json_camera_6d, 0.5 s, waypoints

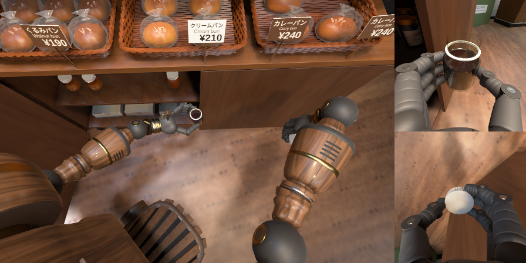R 343 21 729, 0 29 96, -81 -56 17, 41, tips 0 -31 144, 23 16 146, 0 28 146, -23 17 146. L -14 -57 874, 93 -21 29, 29 92 -28, 50, tips 0 35 144, 23 -32 147, 0 -33 147, -23 -32 146. Camera 1254, 0 -29 -96
{"right": {"position": [0.343, 0.021, 0.729], "rotation": [-0.588, 0.775, -0.234, -0.809, -0.562, 0.170], "gripper": 0.041, "thumb": [0.000, -0.031, 0.144], "index": [0.023, 0.016, 0.146], "middle": [0.000, 0.028, 0.146], "ring": [-0.023, 0.017, 0.146]}, "left": {"position": [-0.014, -0.057, 0.874], "rotation": [0.205, -0.342, -0.917, 0.292, 0.916, -0.276], "gripper": 0.050, "thumb": [0.000, 0.035, 0.144], "index": [0.023, -0.032, 0.147], "middle": [0.000, -0.033, 0.147], "ring": [-0.023, -0.032, 0.146]}}

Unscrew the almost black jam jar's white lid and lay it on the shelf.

{"right": {"position": [0.343, 0.021, 0.729], "rotation": [-0.998, -0.060, 0.021, 0.063, -0.956, 0.286], "gripper": 0.026, "thumb": [0.000, 0.002, 0.131], "index": [0.023, -0.001, 0.139], "middle": [0.000, 0.009, 0.141], "ring": [-0.023, -0.002, 0.139]}, "left": {"position": [-0.118, -0.119, 0.884], "rotation": [0.185, -0.375, -0.908, 0.472, 0.844, -0.252], "gripper": 0.035, "thumb": [0.000, 0.000, 0.132], "index": [0.023, -0.014, 0.142], "middle": [0.000, -0.013, 0.142], "ring": [-0.023, -0.012, 0.141]}}
